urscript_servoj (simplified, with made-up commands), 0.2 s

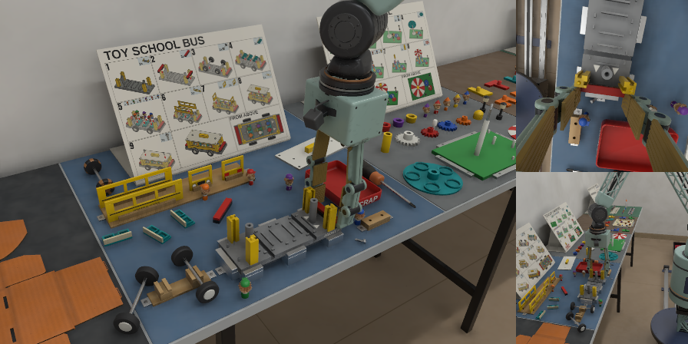R joints 59 32 119 0 29 -61, 369 -555 55, 0 0 -100, 4 -100 0, 71. Torso joints 22. Base. Camera 860 -19 579, -44 -72 -54, -86 51 2
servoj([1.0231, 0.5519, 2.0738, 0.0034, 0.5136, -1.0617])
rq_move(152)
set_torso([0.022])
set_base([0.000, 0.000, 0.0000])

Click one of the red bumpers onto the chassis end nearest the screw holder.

servoj([1.0229, 0.5537, 2.0742, 0.0027, 0.5118, -1.0611])
rq_move(130)
set_base([0.000, 0.000, 0.0002])
